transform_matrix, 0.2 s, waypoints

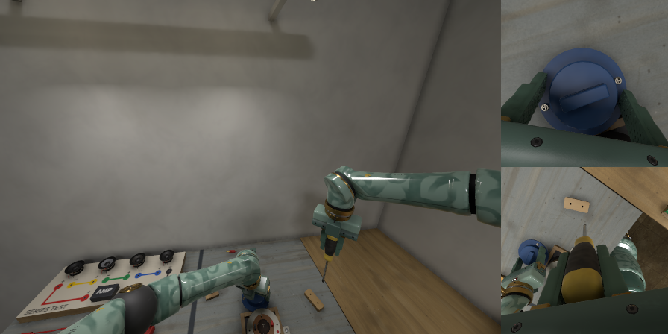R 553 -138 295, 3 -1 -100, -41 -91 0, 29. L 553 82 27, 27 -9 -96, -16 -99 5, 82. Base. Camera 135 18 688, 92 18 -35, 20 -98 0
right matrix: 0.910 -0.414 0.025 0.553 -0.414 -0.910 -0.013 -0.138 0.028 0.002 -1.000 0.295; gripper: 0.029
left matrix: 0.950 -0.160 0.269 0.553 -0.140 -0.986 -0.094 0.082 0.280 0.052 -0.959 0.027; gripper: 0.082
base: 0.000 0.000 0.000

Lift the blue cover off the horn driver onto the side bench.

right matrix: 0.912 -0.410 0.025 0.552 -0.410 -0.912 -0.014 -0.137 0.029 0.003 -1.000 0.295; gripper: 0.000
left matrix: 0.950 -0.160 0.269 0.553 -0.139 -0.986 -0.094 0.082 0.281 0.051 -0.958 0.027; gripper: 0.076
